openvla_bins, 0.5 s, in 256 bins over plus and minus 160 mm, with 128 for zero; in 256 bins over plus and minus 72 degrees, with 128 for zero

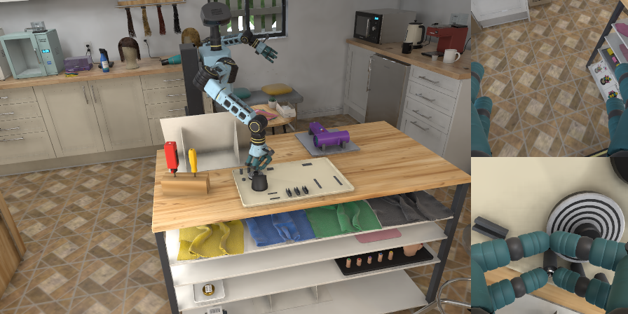R 107 57 1546, 6 89 46, -76 33 -55, 0, tips 19 -7 108, 19 7 108, -19 10 110, -19 -9 109. L 255 -661 2272, 82 54 16, -14 46 -87, 112, tips 19 66 131, 19 -66 131, -19 -66 131, -19 66 131. Base. Camera 793, -6 -89 -46

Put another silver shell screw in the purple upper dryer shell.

127 118 123 128 128 128 0 128 128 128 128 128 128 128 128 128 128 128 128 128 128 128 128 128 128 255 128 128 128 128 128 128 128 128 128 128 128 128 128 128 128
